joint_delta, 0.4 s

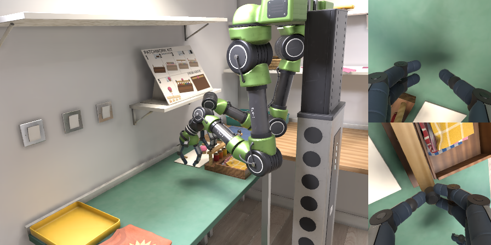R joints -36 4 116 -20 -103 -136, 400 1 133, -24 7 -97, -94 25 25, 9, tips 0 -12 144, 12 14 145, -12 15 145. L joints -16 -16 131 -23 -81 -147, 399 174 113, 1 0 -100, 94 35 1, 27, tips 0 23 146, 12 -21 147, -12 -22 147. Torso joints 635. Base. Camera -361 1193 670, 58 -76 -28, -80 -59 -6

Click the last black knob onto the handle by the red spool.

R501495492501512504491t500530483i500472485m500470483 L500500500500500500499t500500500i500500500m500500500 B500500500
